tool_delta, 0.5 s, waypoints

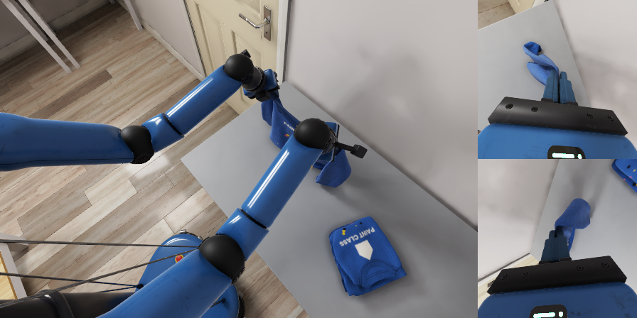R 202 702 373, 42 85 33, -19 44 -88, 3. L 45 701 571, 41 85 33, 90 -44 -1, 7. Base. Camera 985, -8 90 44, 100 9 0

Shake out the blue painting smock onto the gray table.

R465551509503502506499 L465449509503498500499 B500499500
